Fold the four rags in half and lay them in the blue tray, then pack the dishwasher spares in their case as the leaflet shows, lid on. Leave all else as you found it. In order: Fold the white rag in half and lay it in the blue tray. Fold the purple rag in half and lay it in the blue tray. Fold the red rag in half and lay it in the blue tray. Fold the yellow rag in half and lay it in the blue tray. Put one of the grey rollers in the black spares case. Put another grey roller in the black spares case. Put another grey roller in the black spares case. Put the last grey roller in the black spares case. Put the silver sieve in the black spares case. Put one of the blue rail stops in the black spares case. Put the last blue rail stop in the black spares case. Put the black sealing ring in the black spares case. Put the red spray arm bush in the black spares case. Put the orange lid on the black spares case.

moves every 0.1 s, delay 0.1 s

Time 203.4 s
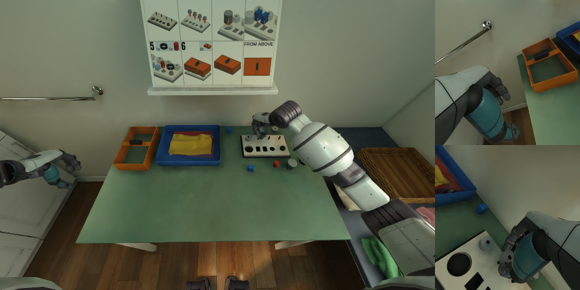C552 R555651393511599505465500594027t521533653i530579655m506581655e624617274 L362630319500600500526500404056t522481654i530404655m506404655e333502212 E500552

hold
hold
R500502500
R500504500
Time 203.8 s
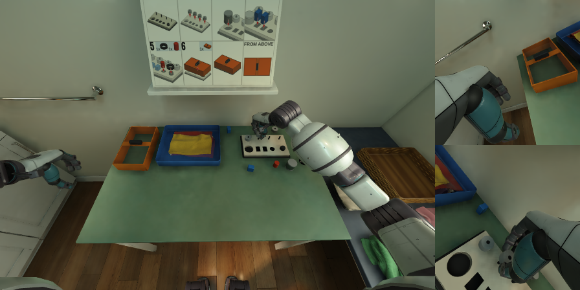C552 R555652393511599505465500594027t521533653i530579654m506581655e624618274 L362630319500600500526500404056t522481654i530404655m506404655e333502212 E500552

R500507500
R501508500
R501509500
R500509500
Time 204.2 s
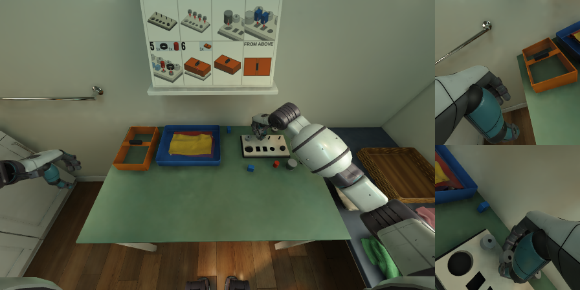C552 R555655393511599504465500594027t521533653i530579654m506581655e624618274 L362630319500600500526500404056t522481654i530404655m506404655e333502212 E500552

R499510500
R500509500
R501508500
R501506500
